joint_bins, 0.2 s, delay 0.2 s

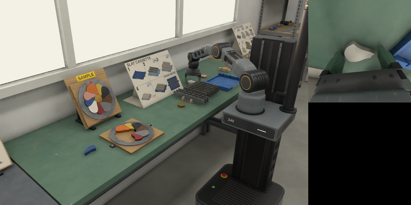R joints 115 65 52 0 64 31, -198 -558 22, 0 0 -100, -56 83 0, 89. Torso joints 514. Base. Camera 1425 506 755, -67 -60 -43, -66 75 -2

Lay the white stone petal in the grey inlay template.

128 128 128 128 128 128 146 128 128 128 128
